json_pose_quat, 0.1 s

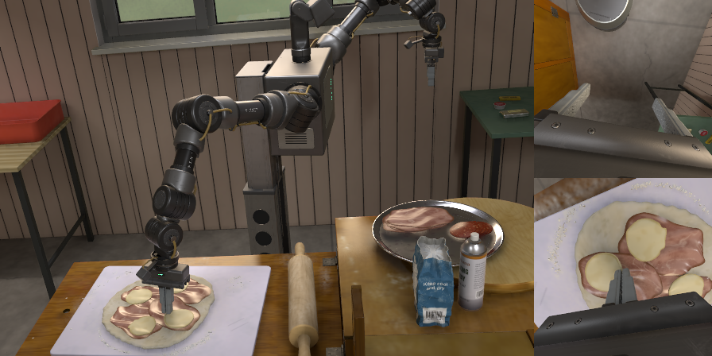R -204 -794 50, -7 -14 -99, -100 6 7, 2. L 478 296 308, 0 0 -100, 0 100 0, 110. Base. Camera 378 -1934 978, -22 88 -43, 98 20 -9
{"right": {"position": [-0.204, -0.794, 0.050], "rotation": [0.077, 0.687, -0.723, 0.027], "gripper": 0.002}, "left": {"position": [0.478, 0.296, 0.308], "rotation": [0.000, 0.000, -1.000, 0.001], "gripper": 0.110}, "base": [0.000, 0.000, 0.000]}

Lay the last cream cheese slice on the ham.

{"right": {"position": [-0.207, -0.794, 0.046], "rotation": [0.084, 0.686, -0.723, 0.028], "gripper": 0.019}}
